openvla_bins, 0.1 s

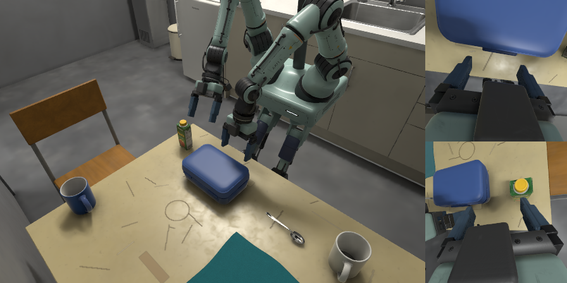R -40 -92 1015, -25 97 9, -76 -25 60, 94. L 81 28 968, -12 82 57, -71 -47 53, 94. Camera 739, -3 -75 -66

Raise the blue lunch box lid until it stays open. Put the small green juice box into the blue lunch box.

120 129 135 126 122 140 255 128 128 129 128 128 128 255
